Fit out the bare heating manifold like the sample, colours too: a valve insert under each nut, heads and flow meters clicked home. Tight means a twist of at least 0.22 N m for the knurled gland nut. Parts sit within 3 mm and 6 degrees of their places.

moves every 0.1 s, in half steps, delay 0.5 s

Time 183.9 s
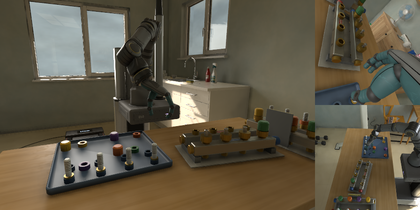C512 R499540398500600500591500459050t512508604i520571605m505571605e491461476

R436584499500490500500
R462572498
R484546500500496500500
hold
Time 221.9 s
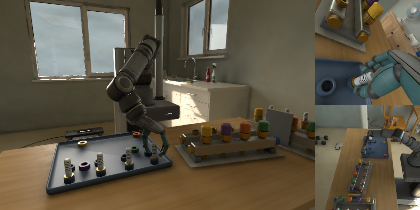C512 R498566382500600501594500465026t513519605i520556606m505559606e491483455

Rt500506499i500496499m500494499
R498500500t500504499i499497499m500498499
Rt500509497i498495498m500495497
R498494500t501515495i497493497m499493496
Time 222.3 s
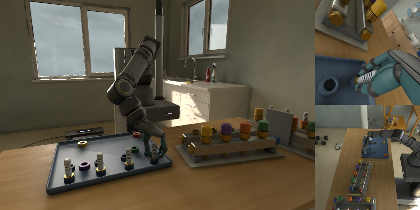C512 R498567382500600500594500465015t513523605i520548606m505553606e491483454

R498458500t501516495i498492497m499492496
R498426500t502516495i498491497m499490496
R500426500i498489496m500494498
Rm500493497
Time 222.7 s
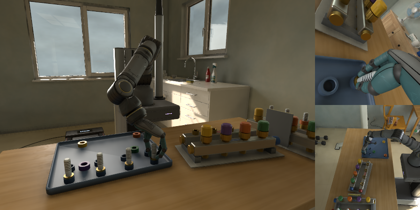C512 R498567382500600500594500465010t513525605i521545606m505551606e491483454

R502482500t502512496i497493497m500494497
R500494500
hold
hold
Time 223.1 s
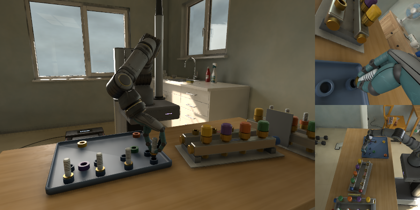C512 R497560382500600500594500465006t512528604i521544606m505549605e491481456

R513474505e511488513
R530448513e519474526
R561430528e529456545
R589430541e534448559
